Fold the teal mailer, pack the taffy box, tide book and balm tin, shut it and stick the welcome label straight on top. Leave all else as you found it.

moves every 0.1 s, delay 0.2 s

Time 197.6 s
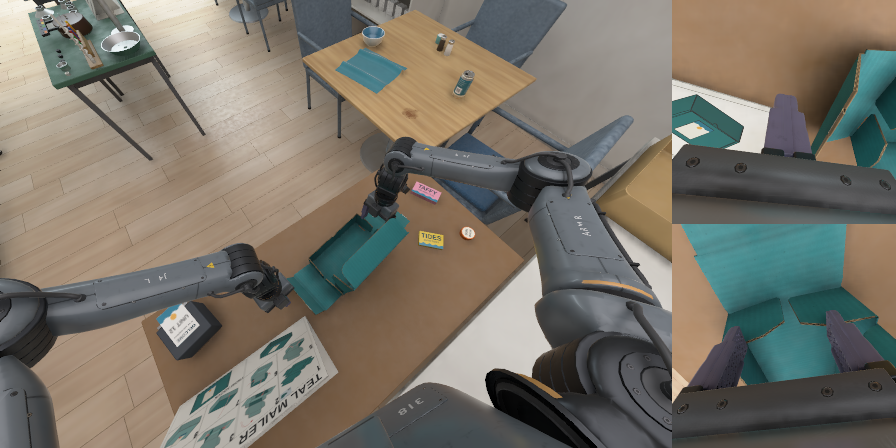C565 R532682335489597479569492428083e595585313 L460685269513598486571500570000e401566249

L517506516
L522502521
L522499522500500500512
L516488516
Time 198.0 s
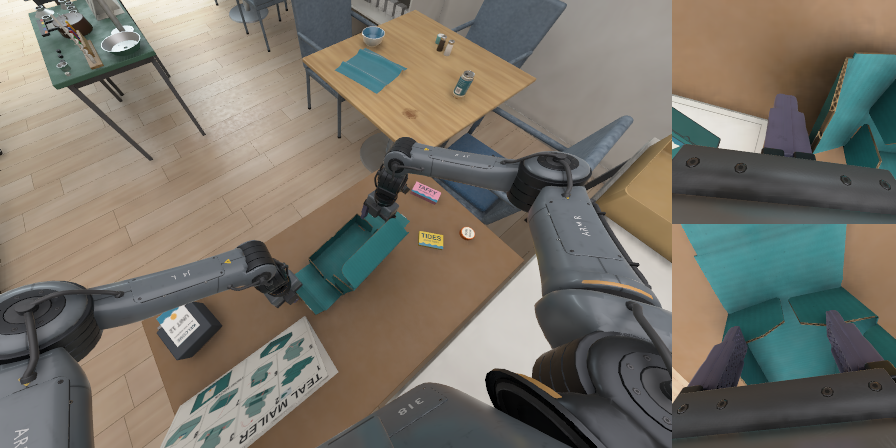C565 R532682335489597479569492428083e595585313 L465690274513598486571500570000e404577250

L510477509500500500524
L508476508
L509479508500500500520
L510481510
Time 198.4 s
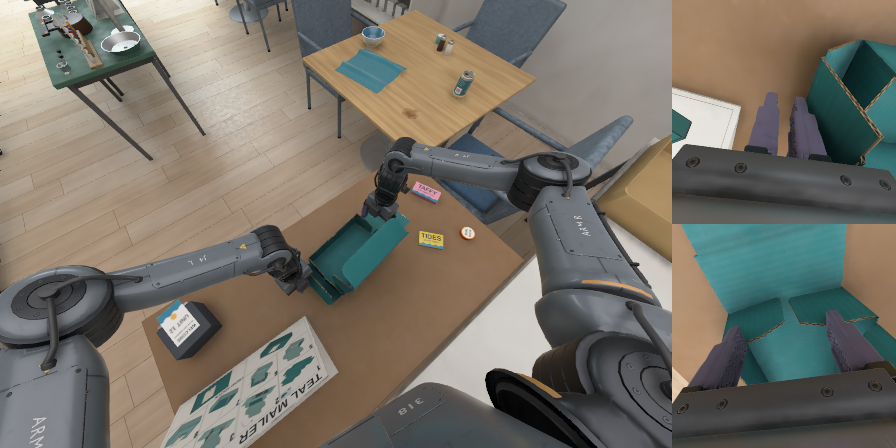C565 R532682335489597479569492428083e595585313 L472683281514598487571500570023e411575255

L511482511500500500512
L512484512
L512489512500500500512
L512497512
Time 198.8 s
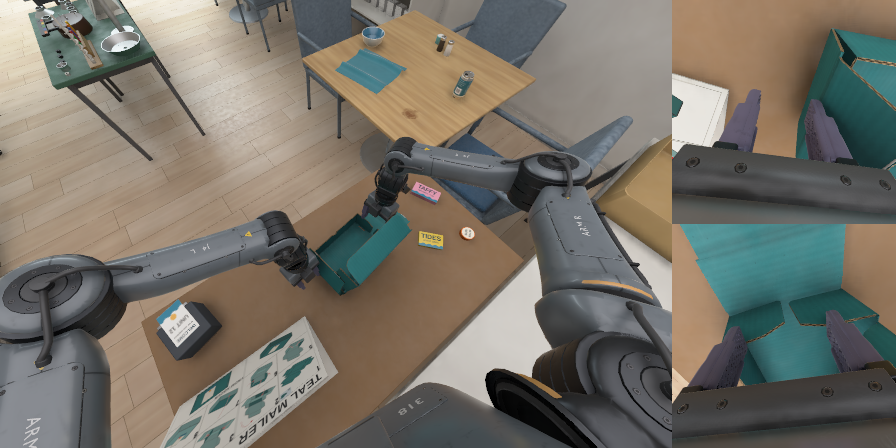C565 R533682336490597480568492427083e595585313 L478675286513598487571500570048e415571258

L514504514501500499513
L517512517
L519515516
L515511511
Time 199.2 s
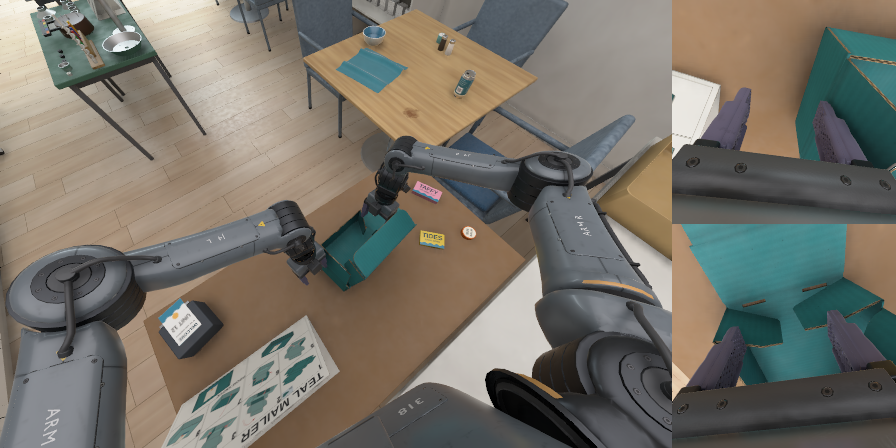C565 R532682337489598481568493427086e596585313 L481675290512598485571502570066e421570261

L510503507503500498500
Le502498502
hold
hold
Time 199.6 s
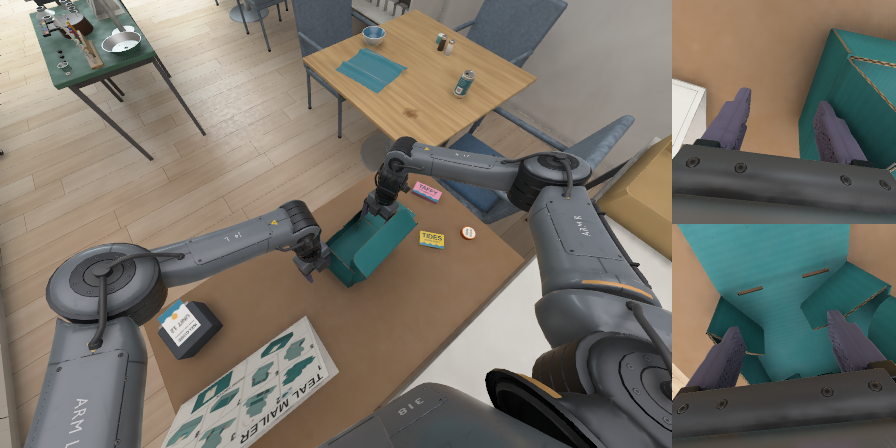C565 R532682337490598481567493426086e596585313 L484678292511598484571503570066e426573262

hold
hold
hold
hold
